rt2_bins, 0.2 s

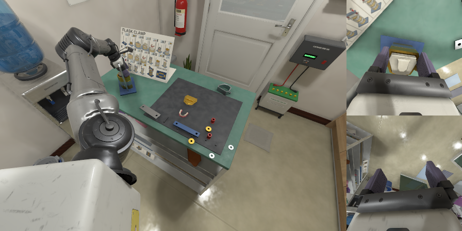R 479 -335 299, 0 0 -100, 0 -100 0, 94. L -42 889 129, 34 7 -94, 19 -98 0, 67. Base. Head 83 53. Camera 169 74 676, 7 60 -80, 99 -12 0

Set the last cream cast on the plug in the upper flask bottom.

0 128 128 128 128 128 128 0 128 128 128 128 128 128 33 128 128 128 128 128
